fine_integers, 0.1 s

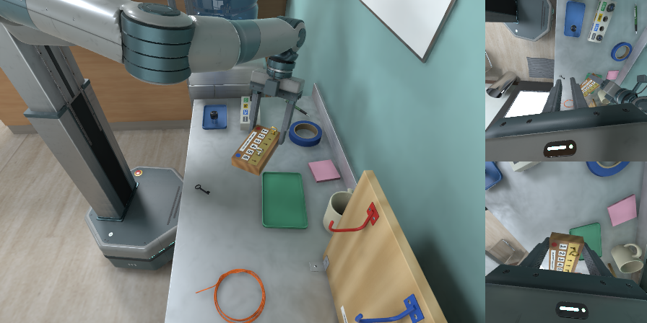R 648 -223 139, -12 -28 -95, 92 -39 0, 80. L 432 -126 355, 11 -24 -96, 93 38 1, 22. Camera 632 -808 649, -6 68 -73, 100 8 -1
64798,-22328,13872,24608,16299,-3818,7960,43248,-12604,35504,16256,24127,-2071,2182

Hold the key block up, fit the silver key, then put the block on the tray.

67473,-24839,10928,22642,18494,-3581,6950,43215,-12583,35518,16255,24123,-2077,2182
